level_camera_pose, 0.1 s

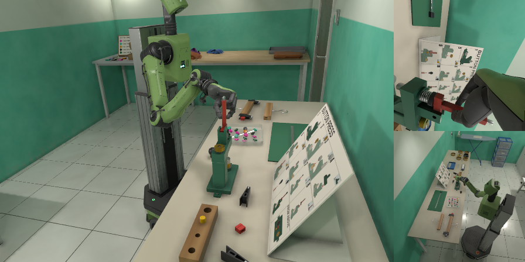R 75 344 887, -15 38 -91, 99 -1 -16, 2, tips 15 33 124, 16 57 126, 7 45 65, -10 42 58. Base. Camera 574, -2 41 91, 100 6 0
R519586472485538409599499484002t500500500i500500500m500500500r500500500 B500500500

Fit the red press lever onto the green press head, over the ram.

R519586472485538409599500484000t500501500m500499500
